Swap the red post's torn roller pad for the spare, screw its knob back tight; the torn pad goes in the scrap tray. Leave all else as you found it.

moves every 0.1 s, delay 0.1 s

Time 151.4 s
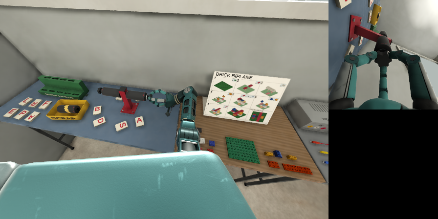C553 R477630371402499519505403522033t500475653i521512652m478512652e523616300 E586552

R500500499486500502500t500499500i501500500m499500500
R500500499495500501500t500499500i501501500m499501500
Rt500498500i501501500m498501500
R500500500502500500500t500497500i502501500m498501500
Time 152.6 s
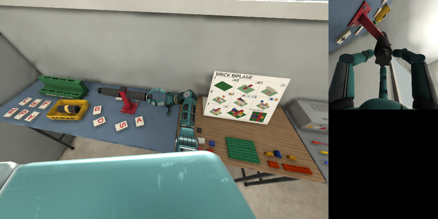C553 R477630371402500517493408461052t500466653i529517653m470517652e521627291 E586552

R500500500559500490500
R500501500554501491500
R500500500548501492500t500503500i498499500m501499500
R501501501534501494500t500509500i493496500m506496500
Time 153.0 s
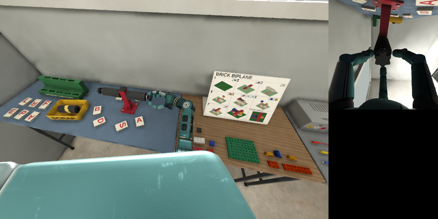C553 R477630371402500518483477404052t500466653i529517653m470517652e519636279 E586552

R501501501519501496500i493496500m508496500
R500501500508501498500t500505498i494497498m506497498
R499500499502500500500t500502500i498499500m501499500
R499500499486499503500i496498500m504498500
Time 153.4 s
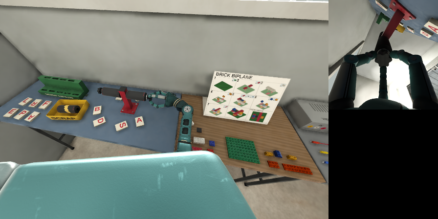C553 R477630371402501519481503402037t500474652i523513652m477513652e519637278 E586552

R500500499467499506500t500504499i496498499m503498499
R500500500453500509500t500508497i491495496m508495497
R500500500445501510500t500512495i488493494m511493495
R500500500441500511500
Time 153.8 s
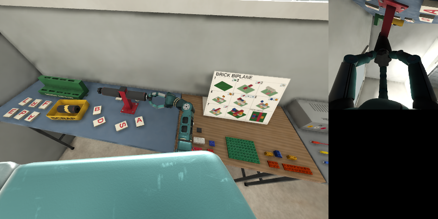C553 R477630371402500518484464408035t500474653i522513652m478513652e519635281 E586552

R501500500439500511500i490494495
R501500500439500511500
R501500500439500511500
R501500500442499510500
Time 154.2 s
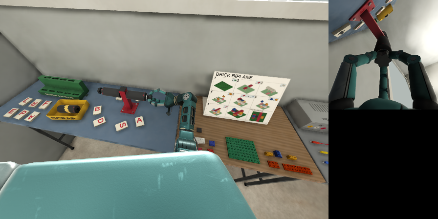C553 R477630371402499519494406467034t500475652i521512652m478513652e521626291 E586552

R501500500447499509500
R501500500458499507500t500505498i494497498m506497498
R501500499475500505500t500499500i499500500m500500501
R500500499489500502500i501500500m499501500
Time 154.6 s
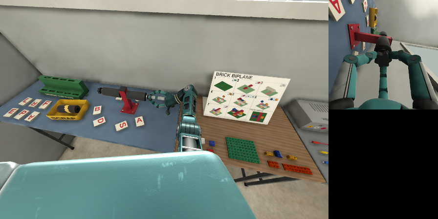C553 R477630371402500518508409540034t500475652i522513652m478513652e524610303 E586552

Rt500498500i501501500m498501500
Rt500498500i501501499
Rt500497500i502501500m498501500
Rt500494500i505503500m494503500
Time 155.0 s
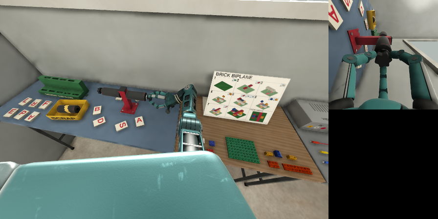C553 R477630371402500518509413549039t500472652i523514652m476514652e524607305 E586552

Ri505503501
R500500501512500498500t500496500i505503500m496502500
R500500501529500495500
R500500500544500492500
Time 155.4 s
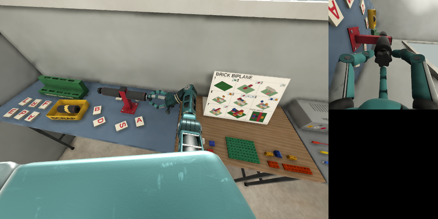C553 R477630371402500518507408539051t500466652i529517652m471517652e524609304 E586552

R500499500553500490500
R500499499559500489500
R500500499561500489500
R500500499561500489500
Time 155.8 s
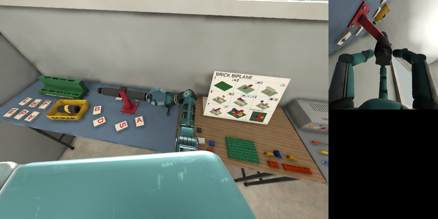C553 R477630371402501518493407463052t500466653i530517652m471517653e522624293 E586552

R500499500561500489500
R500500500558501490500
R500501500552501491500
R500501500544501492500t500503500i498499500m502499500
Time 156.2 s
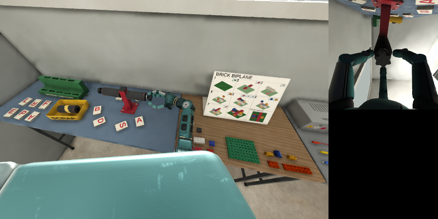C553 R477630371402501518483476404052t500466653i530517652m470517652e519636280 E586552

R501501501530501495500t500509500i494496500m507496500
R501501501516501497500t500511500i490494500m510494500
R500501500507500499500t500501500i499499500m502499500
R500500499499500500500t500505498i494496498m507496497
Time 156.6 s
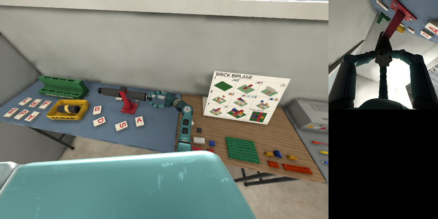C553 R477630371402501519481505402037t500474653i524514652m477513653e519637279 E586552

R499500499482499503500t500507497i492495497m509495496
R499500499465499507500t500505499i495497499m506497498
R500500500453500509500t500505498i495497498m506497498
R500500500447500509500t500506498i494497498m507496498
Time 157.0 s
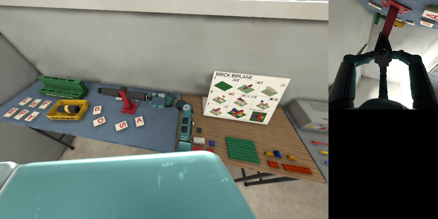C553 R477630371402500518483473405035t500474652i522513652m478513652e519636279 E586552

R500500500443500510500t500508497i493496497m508495496
R500500500442500511500t500508497i492495497m510494496
R500500500442500511500t500509497i491494496m511493495
R500500500442500510500t500509497i490494496
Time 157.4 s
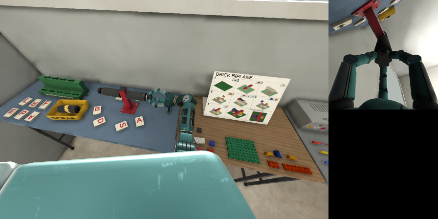C553 R477630371402499518494407464034t500475652i522513652m478513652e521627291 E586552

R500500500444499510500
R500500500448499509500
R500500500455499508500t500506498i493496497m508495497
R500499500470500505500t500502499i498499499m502499499
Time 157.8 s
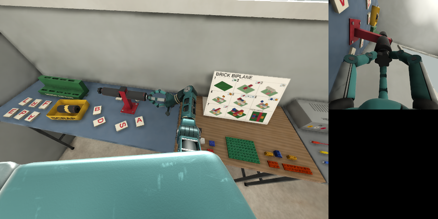C553 R477630371402499518507407536034t500475652i522513652m478513652e523611302 E586552

R500499500484500503500t500499500i501500500m499500500
Rt500499500i501501500m499501500
Rt500498500i502501500m498501500
R500500500502500499500t500498500i502501500m498501500
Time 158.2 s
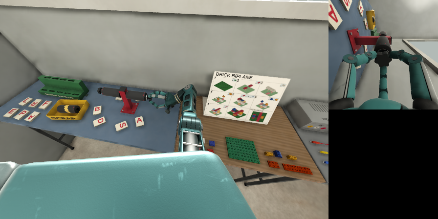C553 R477630371402499518510413549037t500473652i523514652m477513652e524606305 E586552

R500500500508500498500t500494500i505503500m495503500
R500501500522500496500t500494500m495503500
R499501500536500494500
R500500499549500491500i502501500
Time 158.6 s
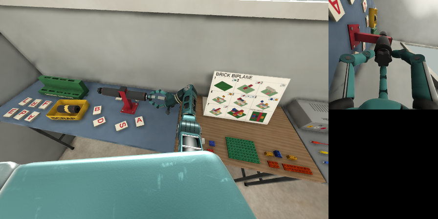C553 R477630371402500518504403523049t500467652i528516652m472516652e523615300 E586552

R500499499557500489500
R500500499561500489500
R500499499561500489500
R500500499560500489500m499500500
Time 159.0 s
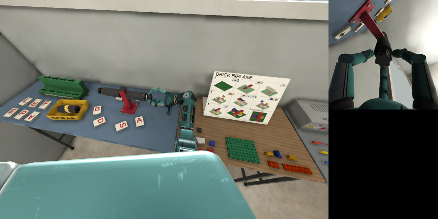C553 R477630371401501517490419442051t500466652i529517652m471517652e521629288 E586552

R500500500560501490500
R500500500555501491500
R500501500548501492500
R501501501536501493500t500506500i496498500m505497500
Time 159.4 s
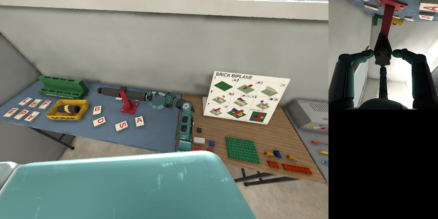C553 R477630371402500518483485403051t500466652i529517652m470517652e519636280 E586552

R501501501522501496500t500511500i491495500m510494500
R500500501510501498500t500508500i493496500m507496500
R500501500t500503499i496497499m504497499
R499500499490499502500t500506498i492495497m508495497
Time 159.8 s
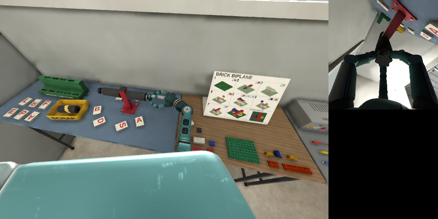C553 R477630372402501519481506402036t500474652i523513652m477513652e519637279 E586552

R499500499472499506500t500509497i488493495m512493495
R500500500459500508500
R500500500450500509500t500509497
R500500500445500510500i490494496
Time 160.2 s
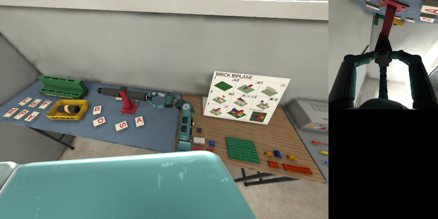C553 R477630371402500518483465408034t500475652i522513651m478513652e519636280 E586552

R500500500442500510500
R500500500442500510500
R500500500442500511500
R500500500443499511500
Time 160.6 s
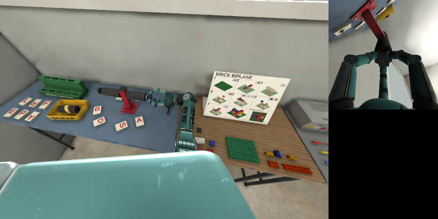C553 R477630371402500519495404474034t500475652i522513652m478513652e521625292 E586552

R500500500447499510500
R500500500450499509500t500508497i490494496m510494496
R500499500461500506500t500504498i495497498m505497498
R500499500477500504500t500499500i499500500m499500500
